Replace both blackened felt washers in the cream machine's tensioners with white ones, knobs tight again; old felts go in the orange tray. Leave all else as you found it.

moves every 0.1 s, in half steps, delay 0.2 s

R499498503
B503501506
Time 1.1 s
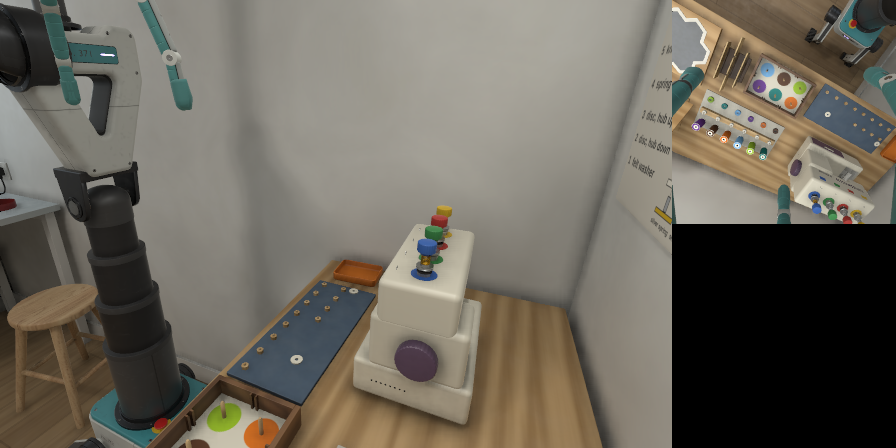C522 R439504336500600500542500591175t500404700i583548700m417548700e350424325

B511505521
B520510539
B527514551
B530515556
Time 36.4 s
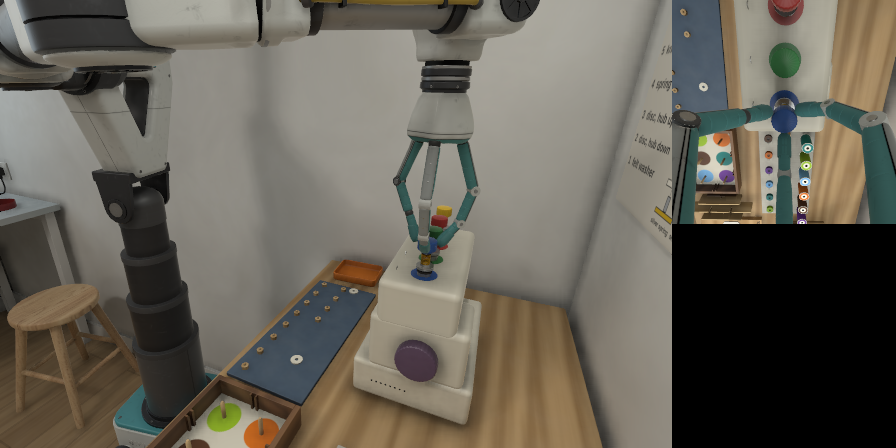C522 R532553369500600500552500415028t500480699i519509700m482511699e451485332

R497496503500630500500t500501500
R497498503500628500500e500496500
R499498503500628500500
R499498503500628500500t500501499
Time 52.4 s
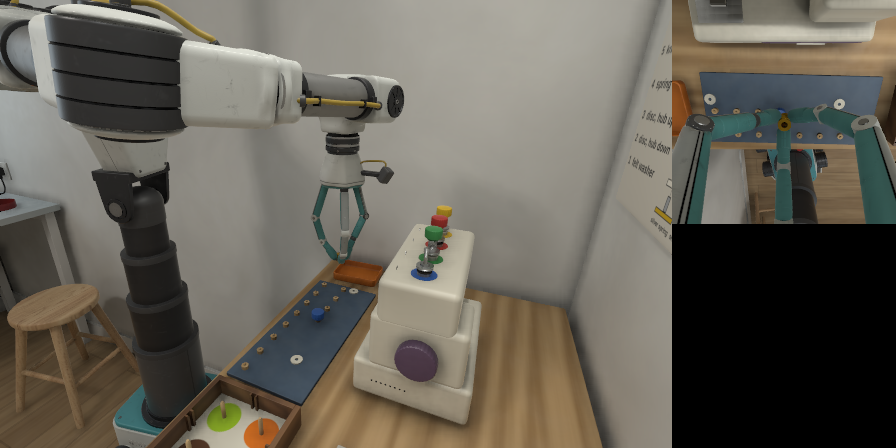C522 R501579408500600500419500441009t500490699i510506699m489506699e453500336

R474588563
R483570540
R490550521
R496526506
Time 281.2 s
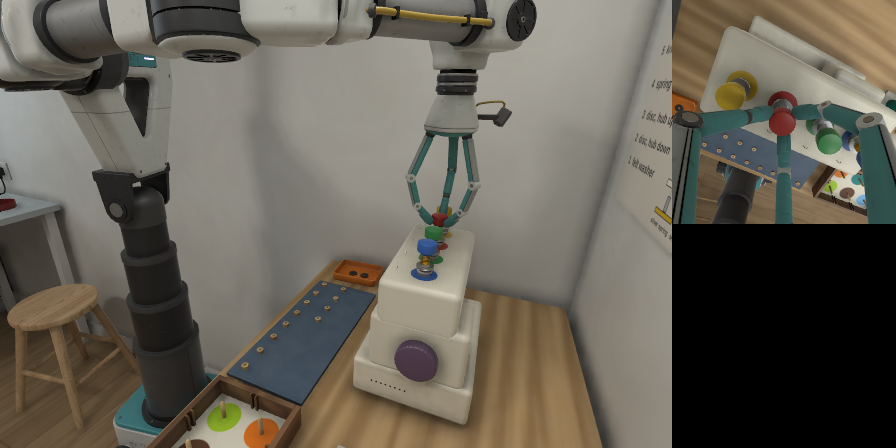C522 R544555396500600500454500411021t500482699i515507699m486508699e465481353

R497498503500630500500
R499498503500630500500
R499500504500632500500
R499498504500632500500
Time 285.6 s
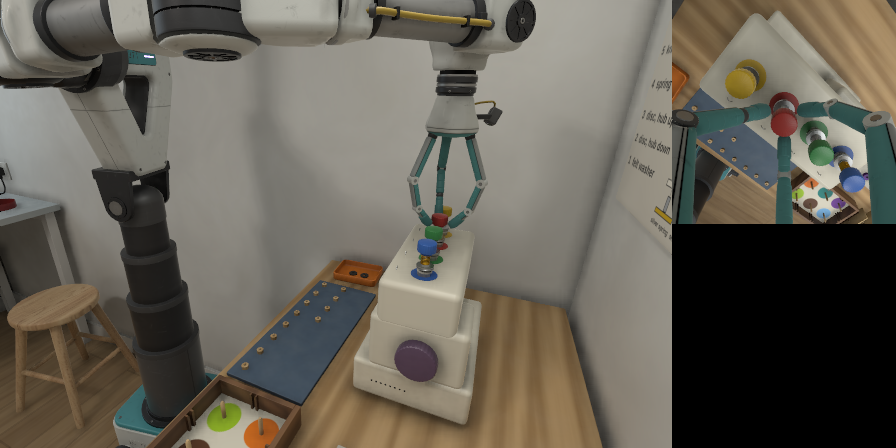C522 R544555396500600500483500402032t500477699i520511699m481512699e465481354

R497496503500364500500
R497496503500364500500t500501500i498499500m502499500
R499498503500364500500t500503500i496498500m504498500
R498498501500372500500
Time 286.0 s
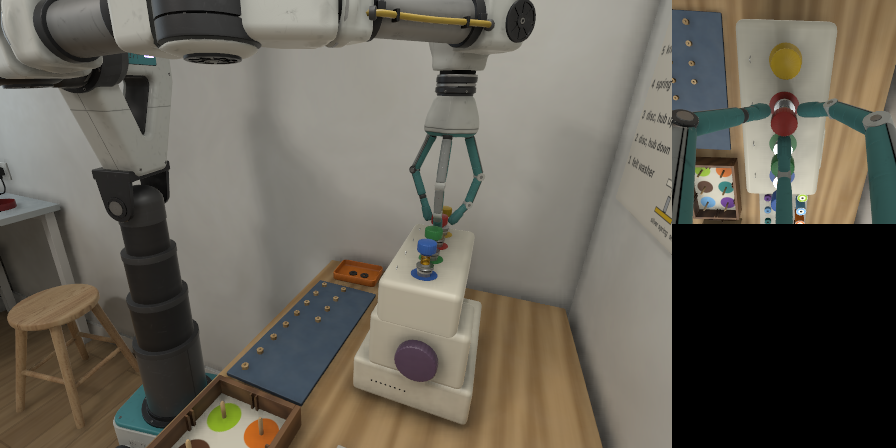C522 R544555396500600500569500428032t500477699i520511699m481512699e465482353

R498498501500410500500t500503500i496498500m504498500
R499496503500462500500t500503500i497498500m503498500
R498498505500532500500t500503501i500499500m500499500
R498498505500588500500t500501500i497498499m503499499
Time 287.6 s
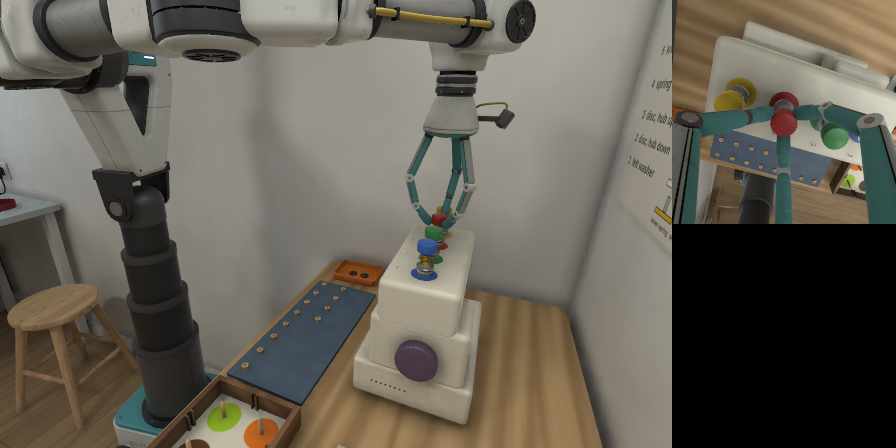C522 R544555396500600500433500425022t500482699i515509699m485508699e465481353

R499496503498636501500
R498496501499638498500
R498498501499638498500e497492499
R498498501500636500500
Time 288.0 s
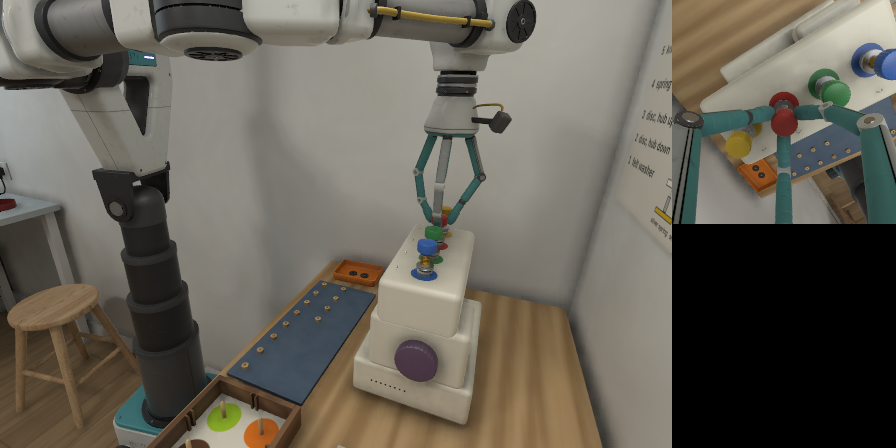C522 R544555396499600500400499499022t500482699i515509699m485508699e466481354

R496496501500636500500i487494496m514493495
R499496503500636500500t500509497i485493495m516492494
R496496501500636500500t500507498i488495496m513493496
R496498501500636500500
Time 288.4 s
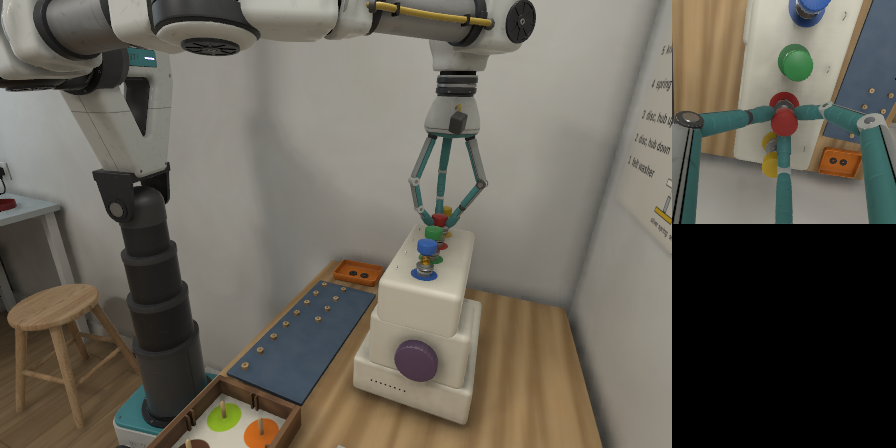C522 R544555396500600500425500566022t500483699i515509699m485509699e465479354

R497498503500636500500i487495496
R497498503500636500500m513493495
R497496503500636500500
R497496503500630500500
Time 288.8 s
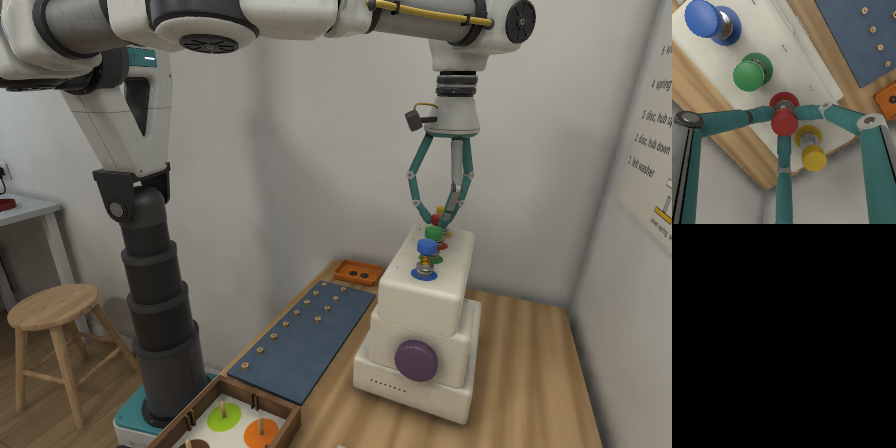C522 R544555396500600500509500600022t500483699i515509699m485509700e465479353

R497496503500590500500
R497496503500546500500
hold
hold
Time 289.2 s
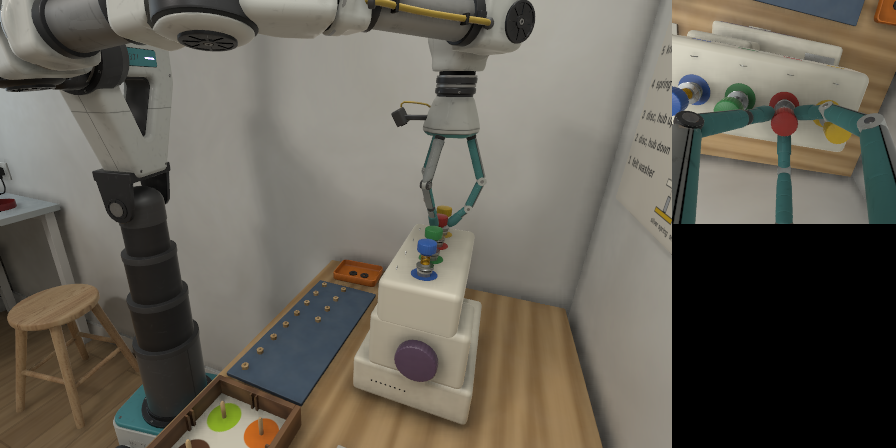C522 R544555396500600500570500571022t500483699i515509699m485509699e465478353

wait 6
Rt500504499i493498498m506496498
R497496503500492500500t500501500i500500501m500500501
R497496503500454500500t500499500i501500500m499501500
R497496503500410500500t500498500i501501500m499501500
R497498503498378501500t500498499i502501499m499501499
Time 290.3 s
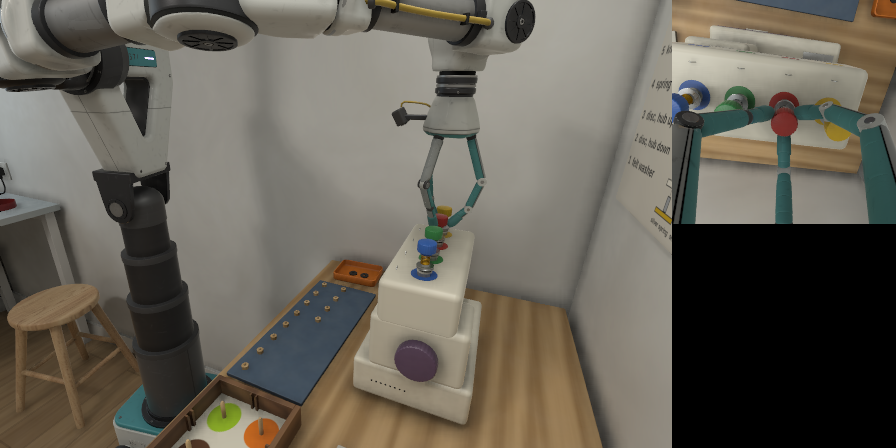C522 R544555396500600500571500570023t500482699i515510700m484509700e465478353

R499498503498368501500t500497500i502501500m499501500
R499498503500364500500t500499500i502501500m499501500
R499498503500364500500i502501500m498501500
R497498503500364500500t500499501
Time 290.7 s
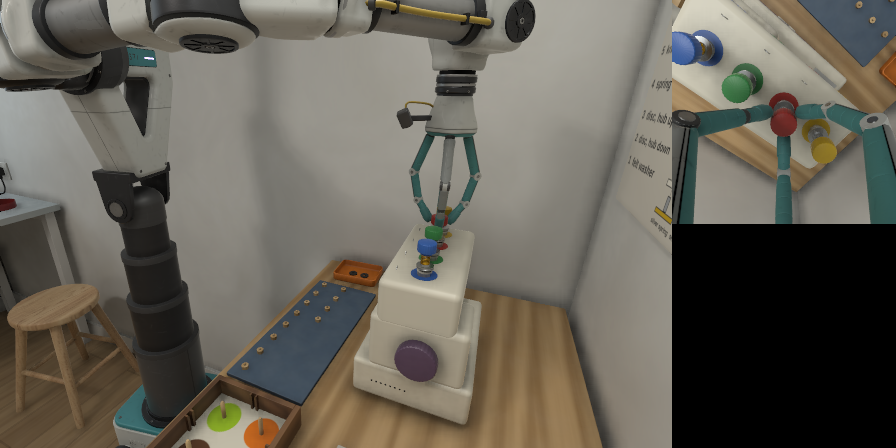C522 R544555396500600500526500597027t500480698i517511700m483510700e465479354

R497496503500364500500
R499496503500364500500
R499498503499364498500e500500500
R499498503499364498500i501499500
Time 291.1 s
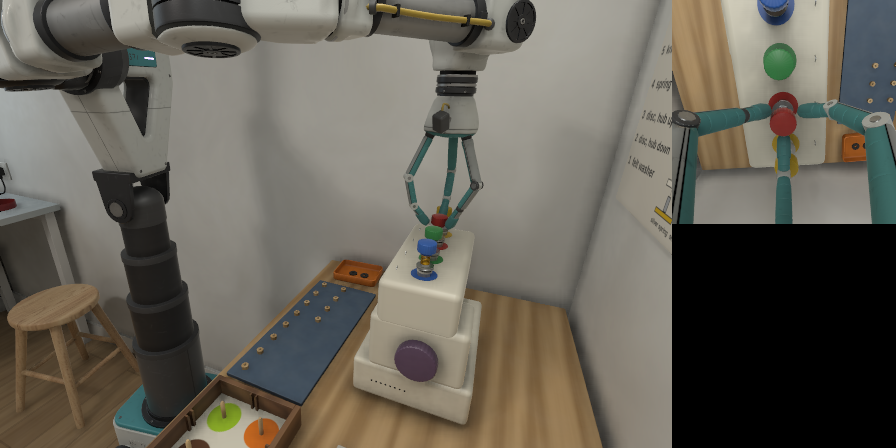C522 R544555396499600500438499578032t500478700i519512700m481511700e465480354

R497498503500364500500
R497498503500364500500
R499498503500364500500
R498498501500364500500
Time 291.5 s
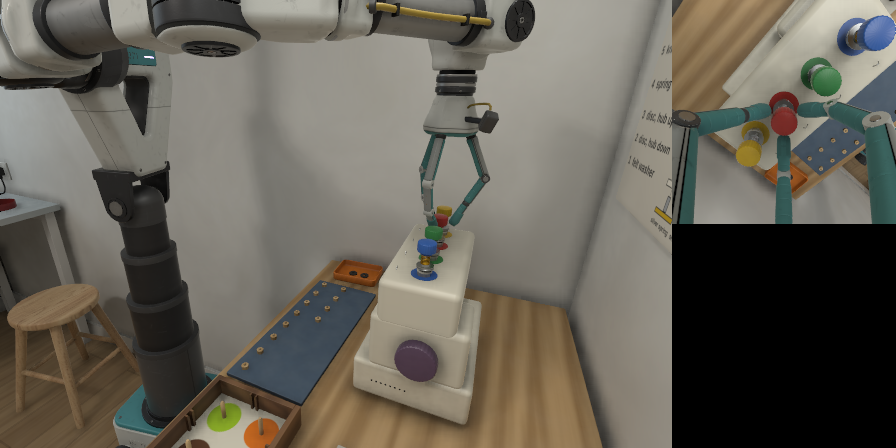C522 R544555396500600500400500506032t500478700i520511700m480511700e465480354

R498496501500364500500
R497498503500364500500
R497498503500364500500
R497498503500364500500
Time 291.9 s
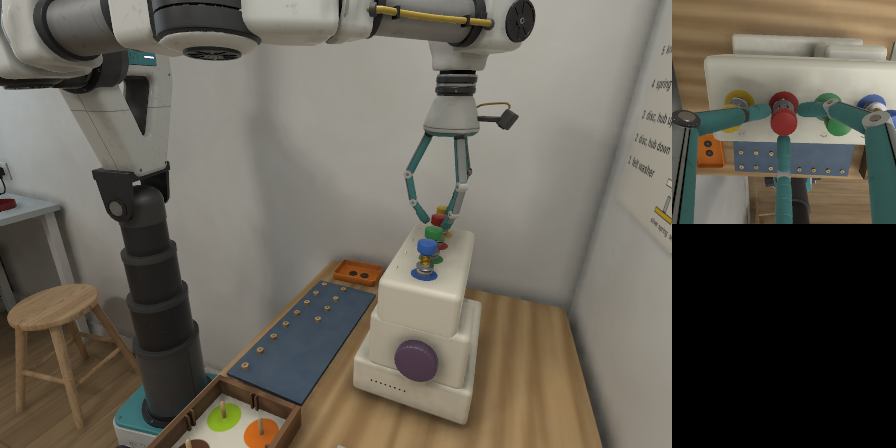C522 R544555396500600500428500430032t500478700i520511700m480511700e465481354

R499496503500364500500
R499496503500364500500
R499498503500364500500
R497498503500364500500
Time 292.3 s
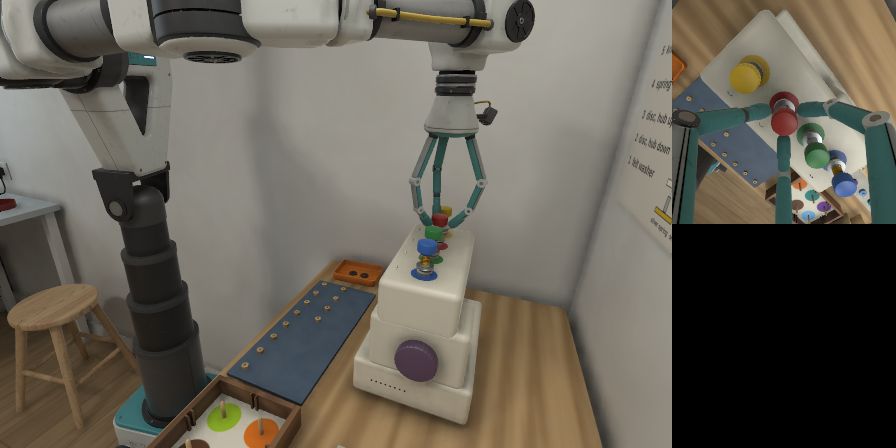C522 R544555396500600500504500400032t500478700i520511700m480511700e465482353

R496498501500364500500t500503500i497499500m503499500
R496498501500364500500t500505500i495498500m505497500
R499498503500372500500t500505500i495498500
R499498503500410500500t500501500i499499500m501499500
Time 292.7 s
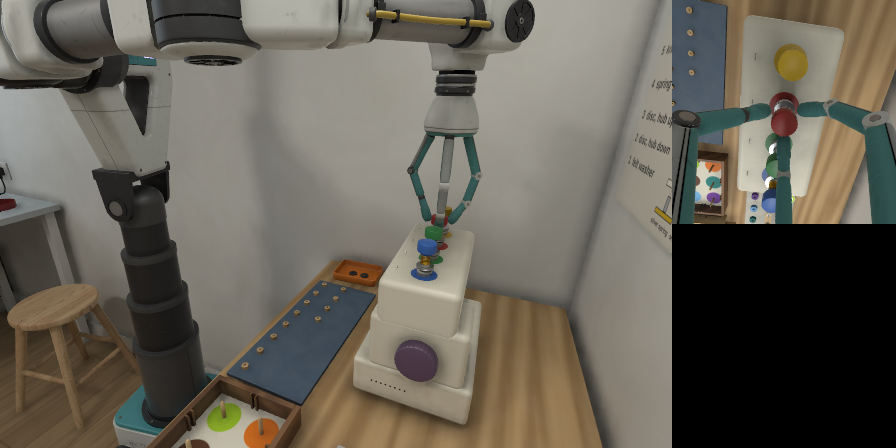C522 R544555396500600500577500436031t500478700i520511700m481511700e465482353

R499498503500462500500t500504498i494495497m506497497
R499498503500532500500t500509497i490493496m512495496
R499498503500588500500t500508497m511496496
R497496503500622500500t500509497i489495496m511495496
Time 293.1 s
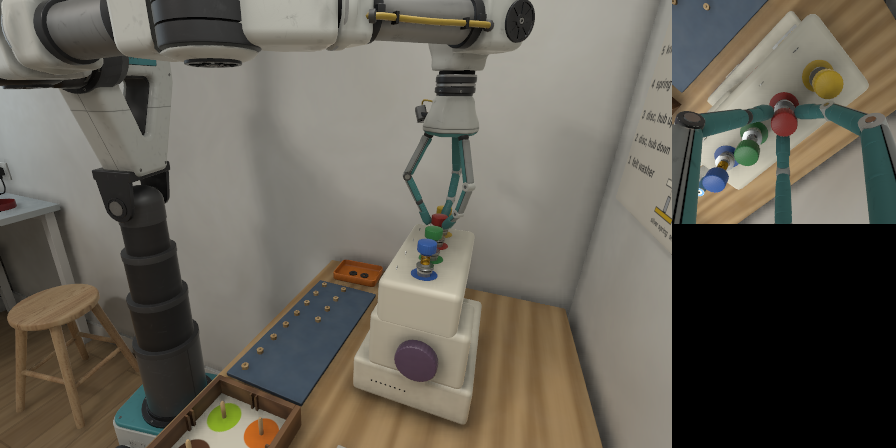C522 R544555396500600500599500488025t500481700i516510700m483508700e465483353

R497496503500634500500i487497496m510493496
R499496503500636500500
R499496503500636500500
R499496503500636500500
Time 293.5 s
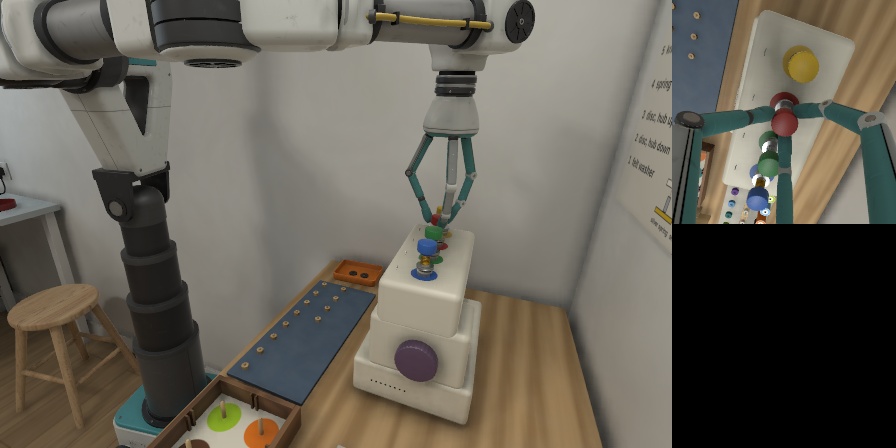C522 R544555396500600500574500433022t500483699i516508699m486509699e465483353

R499496503500636500500
R499496503500636500500
R497496503498636501500e501488502
R496496501498636501500
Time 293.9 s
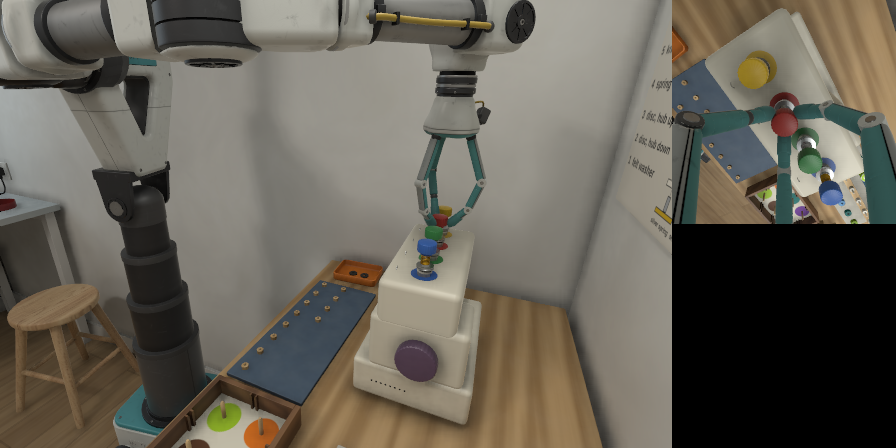C522 R544555396500600500500500400022t500483699i516508699m485509699e465483353

R496496501498636501500
R496496501500636500500i486497496m511492496
R496496501500636500500t500510497i484496495m513491495
R497496503500636500500t500511496i483495494m515490494
